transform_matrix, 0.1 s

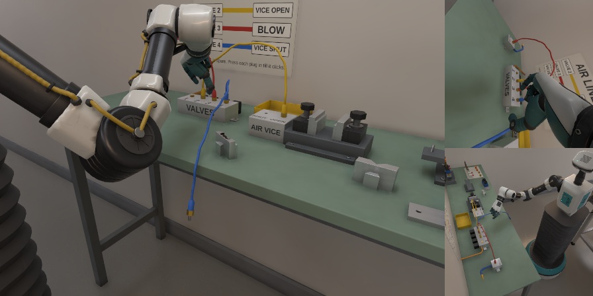R 557 -343 995, 44 -19 -88, 63 76 15, 41, tips 15 9 117, 15 85 118, 6 44 74, -10 41 66, -22 40 59. Base. Camera -199 -662 1181, 86 30 -41, 33 -94 0
matrix: -0.636 0.633 0.441 0.557 0.622 0.759 -0.194 -0.343 -0.458 0.151 -0.876 0.995; gripper: 0.041; thumb: 0.015 0.009 0.117; index: 0.015 0.085 0.118; middle: 0.006 0.044 0.074; ring: -0.010 0.041 0.066; little: -0.022 0.040 0.059
base: 0.000 0.000 0.000

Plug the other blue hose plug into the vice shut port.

matrix: -0.549 0.786 0.284 0.527 0.776 0.606 -0.175 -0.345 -0.309 0.125 -0.943 0.996; thumb: 0.014 0.008 0.117; index: 0.015 0.086 0.118; ring: -0.010 0.040 0.065
